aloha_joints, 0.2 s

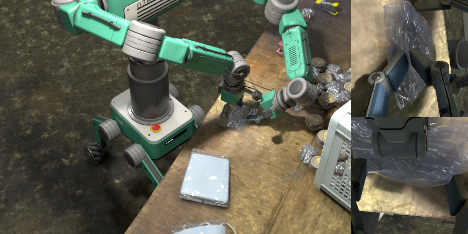R joints 107 1 52 90 -69 -54 59, 477 -9 11, 0 0 -100, 28 -96 0, 92. L joints 77 7 86 46 -48 -89 -30, 522 12 21, -59 -49 -65, -63 -22 74, 3. Torso joints 228. Base. Camera 1380 -970 1464, -52 42 -74, 65 76 -3
[1.337, 0.127, 1.509, 0.806, -0.830, -1.555, -0.524, 0.03, 1.869, 0.020, 0.901, 1.563, -1.196, -0.945, 1.029, 0.80, 0.228, 0.000, 0.000, 0.000]

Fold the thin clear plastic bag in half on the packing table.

[1.338, 0.117, 1.508, 0.782, -0.829, -1.565, -0.534, 0.00, 1.867, 0.018, 0.897, 1.562, -1.198, -0.943, 1.031, 0.79, 0.228, 0.000, 0.000, 0.000]
